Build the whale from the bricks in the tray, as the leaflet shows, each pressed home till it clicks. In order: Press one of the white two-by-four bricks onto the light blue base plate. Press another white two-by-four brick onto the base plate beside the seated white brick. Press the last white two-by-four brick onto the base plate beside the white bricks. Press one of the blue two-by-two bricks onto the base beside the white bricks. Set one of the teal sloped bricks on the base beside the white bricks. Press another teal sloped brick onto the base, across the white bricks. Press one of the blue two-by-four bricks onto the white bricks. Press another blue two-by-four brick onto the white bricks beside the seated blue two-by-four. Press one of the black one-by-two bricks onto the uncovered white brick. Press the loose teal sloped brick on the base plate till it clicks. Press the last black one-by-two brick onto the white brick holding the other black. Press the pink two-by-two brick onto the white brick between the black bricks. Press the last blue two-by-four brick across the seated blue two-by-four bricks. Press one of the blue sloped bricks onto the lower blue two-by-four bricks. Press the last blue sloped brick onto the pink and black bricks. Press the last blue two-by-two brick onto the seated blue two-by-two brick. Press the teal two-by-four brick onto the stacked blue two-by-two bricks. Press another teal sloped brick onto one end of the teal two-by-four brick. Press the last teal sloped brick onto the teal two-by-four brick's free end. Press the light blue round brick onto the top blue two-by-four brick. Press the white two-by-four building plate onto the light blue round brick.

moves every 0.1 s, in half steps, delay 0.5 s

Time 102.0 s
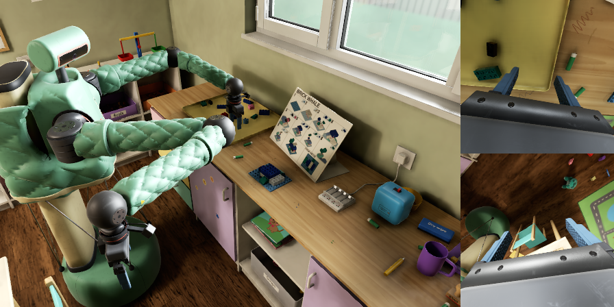C535 R426691388500600500524500403110e484651496 L500728637500600500544500410073e406663726

L492512516
L498500504
hold
hold
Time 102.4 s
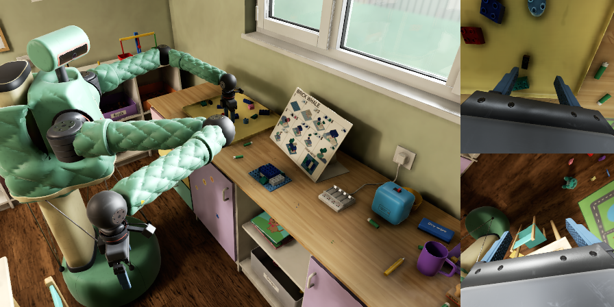C535 R426691388500600500524500403110e484651496 L492731656500600500541500409073e393664736

L497496501
hold
L497500501500500500460
L498506499500500500460
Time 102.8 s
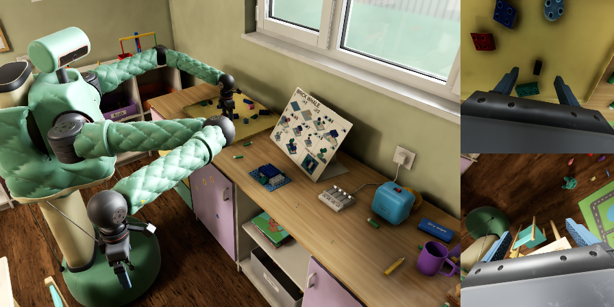C535 R426691388500600500524500403110e484651496 L491734660500600500541500409073e391665737

L498516499501500498463
L498522499
L497526501
L497528501
L498526499
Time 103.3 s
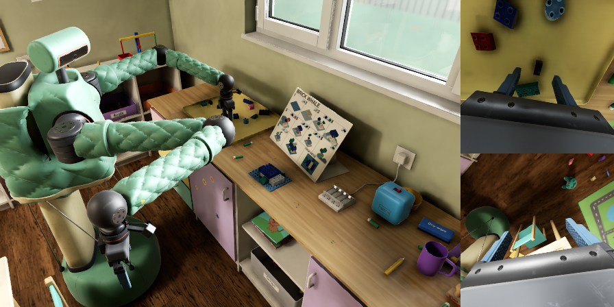C535 R426691388500600500524500403110e484651496 L491735660500600500541500409043e391665737

L500520500500500500500
L499512502
L497504501
hold
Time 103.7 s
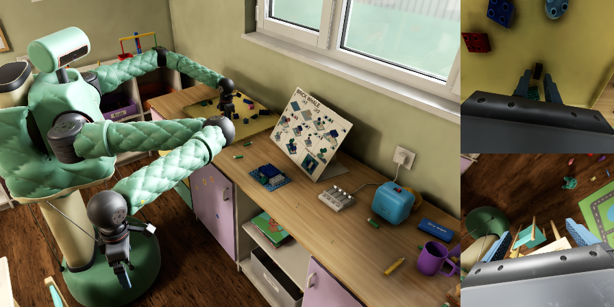C535 R426691388500600500524500403110e484651496 L491741660500600500541500409028e391668737

hold
hold
L498498499500500500473
hold
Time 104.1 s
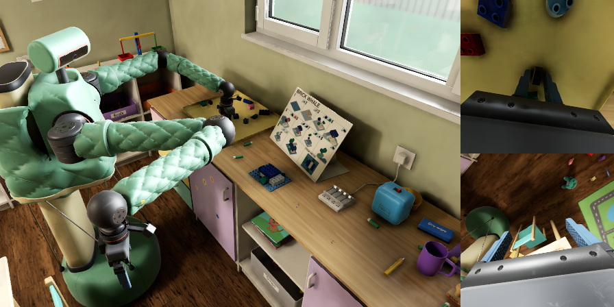C535 R426691388500600500524500403110e484651496 L491744660500600500541500409028e392670736

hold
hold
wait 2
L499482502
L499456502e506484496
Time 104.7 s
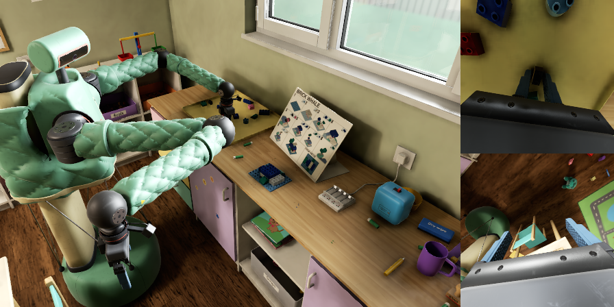C535 R426691388500600500524500403110e484651496 L491744659500600500541500409015e392670736

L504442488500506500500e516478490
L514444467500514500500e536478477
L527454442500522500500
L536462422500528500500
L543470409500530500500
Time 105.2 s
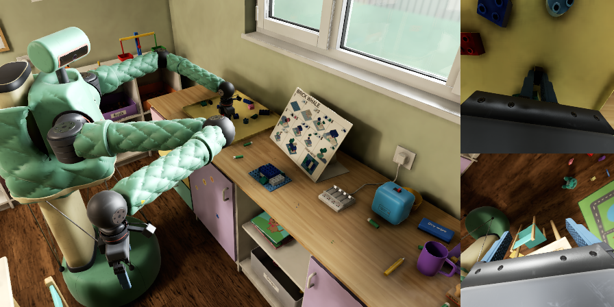C535 R426691388500600500524500403110e484651496 L491742660500600500541500409015e391668737

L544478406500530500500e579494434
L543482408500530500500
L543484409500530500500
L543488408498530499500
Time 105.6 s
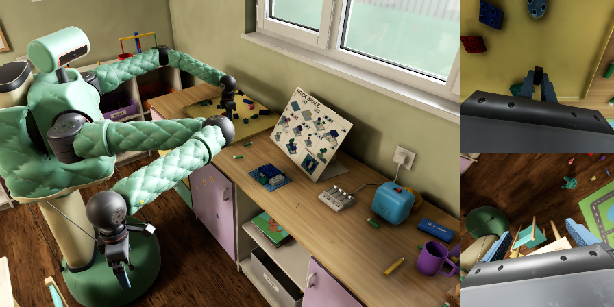C535 R425691388500600500524500403110e484651496 L495731651500600500529500404015e401664730

L543488409499530497500e569502423
L543490409499530497500e565500418
L543490408501530498500e566504412
L542494407500530500500e563508408
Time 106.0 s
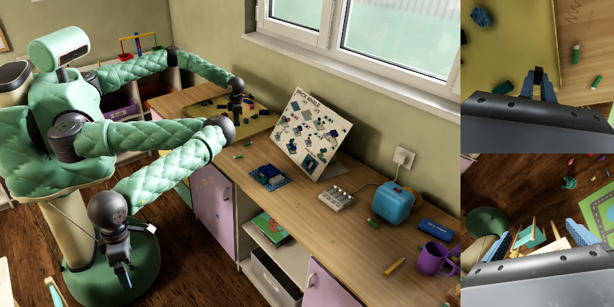C535 R426691388500600500524500403110e484651496 L506727631499600501506501400015e417662716

L542492405498530499500e560508405
L543494409499530497500e553508406
L543496409499530497500e551510400
L544496406500530500500e549512392
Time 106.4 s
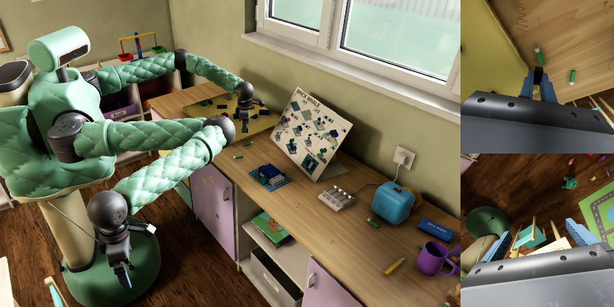C535 R426691388500600500524500403110e484651496 L516725610500600500484500401015e431661700

L544496406500530500500e546510389
L544498406501530498500
L543500408499530497500
L543504409499530497500
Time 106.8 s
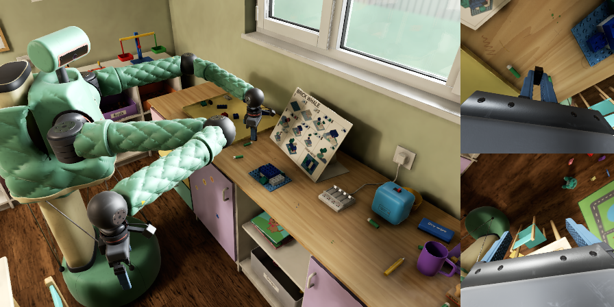C535 R426691388500600500524500403110e484651496 L526725590500600500461500408015e442661681

L543506408499530497500e527516373
L543508409501530498500e522514366
L540510415501528498500e515518365
L532516431498524499500e509526382
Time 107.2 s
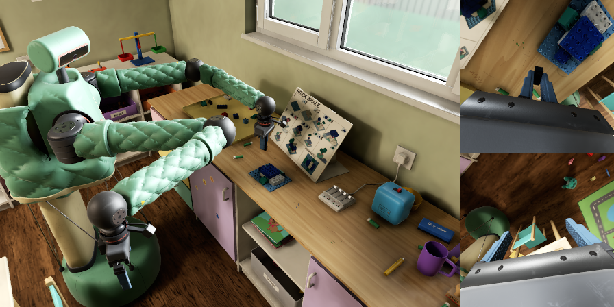C535 R426691388500600500524500403110e484651496 L536725569499600500442500419015e451663659

L523518453499518497500e502526410
L512512481499510497500e502520443
L501504494
hold
